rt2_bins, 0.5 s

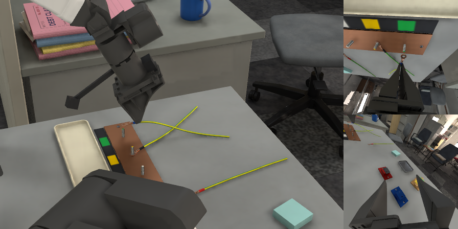R 302 -368 121, 74 59 -32, 65 -52 55, 75. L 378 206 49, 44 -15 -89, 29 96 -2, 3. Camera 6 -655 696, 39 73 -56, 89 -46 2

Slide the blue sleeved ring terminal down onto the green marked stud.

0 128 128 128 128 128 128 0 126 128 115 130 137 128 255
